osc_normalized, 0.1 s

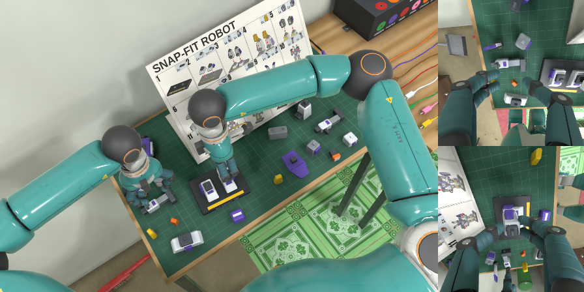R 448 13 100, -3 -1 -100, -100 -8 3, 22, tips 0 -19 145, 12 20 147, -12 21 147. L 449 190 96, 0 3 -100, 9 -100 -3, 37, tips 0 28 145, 12 -27 147, -12 -26 147. Base. Camera 64 62 898, 48 -6 -88, -34 -93 -12

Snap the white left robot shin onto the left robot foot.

[0.000, 0.000, -0.025, -0.004, 0.009, 0.000, 0.89, 0.000, 0.000, 0.000, 0.000, 0.000, 0.000, 0.000, 0.000, 0.000, 0.000, 0.000, 0.000, 0.000, 0.000, 0.000, 0.41, 0.000, 0.000, 0.000, 0.000, 0.000, 0.000, 0.000, 0.000, 0.000, 0.000, 0.000, 0.000]
